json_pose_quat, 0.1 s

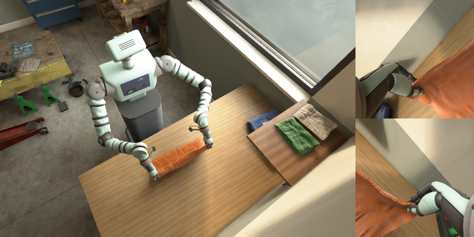R 613 -136 193, 24 2 -97, 97 2 24, 0, tips 11 31 105, 19 43 106, 1 42 107. L 605 240 192, 24 1 -97, -97 -1 -24, 0, tips 13 -29 106, 17 -43 106, 7 -41 106. Base. Camera 869 -167 1342, -41 26 -88, 49 87 3
{"right": {"position": [0.613, -0.136, 0.193], "rotation": [0.082, 0.694, 0.709, 0.091], "gripper": 0.000, "thumb": [0.011, 0.031, 0.105], "index": [0.019, 0.043, 0.106], "middle": [0.001, 0.042, 0.107]}, "left": {"position": [0.605, 0.240, 0.192], "rotation": [0.087, -0.708, 0.697, -0.081], "gripper": 0.000, "thumb": [0.013, -0.029, 0.106], "index": [0.017, -0.043, 0.106], "middle": [0.007, -0.041, 0.106]}, "base": [0.000, 0.000, 0.000]}

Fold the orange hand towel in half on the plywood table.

{"right": {"position": [0.635, -0.136, 0.181], "rotation": [0.083, 0.694, 0.709, 0.094], "gripper": 0.001, "thumb": [0.015, 0.055, 0.095], "index": [0.016, 0.028, 0.099], "middle": [0.004, 0.032, 0.101]}, "left": {"position": [0.627, 0.241, 0.180], "rotation": [0.089, -0.708, 0.696, -0.083], "thumb": [0.016, -0.056, 0.095], "index": [0.016, -0.027, 0.099], "middle": [0.004, -0.032, 0.102]}}
